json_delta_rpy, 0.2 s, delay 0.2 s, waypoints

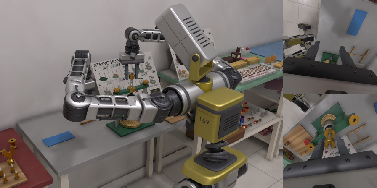R 423 41 276, 0 0 -100, 41 91 0, 37. L 384 332 231, 0 0 -100, 100 -6 0, 59. Base. Camera -699 970 854, 68 -60 -42, -65 -76 3

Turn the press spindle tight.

{"right": {"position": {"x": 0.1, "y": 0.2, "z": 0.0}, "rotation": {"roll": -0.2, "pitch": 0.0, "yaw": 26.3}}, "left": {"position": {"x": 0.0, "y": 0.1, "z": 0.2}, "rotation": {"roll": 0.0, "pitch": 0.1, "yaw": 0.1}}, "base": {"forward": -0.5, "left": 0.0, "turn_left": 0.0}}
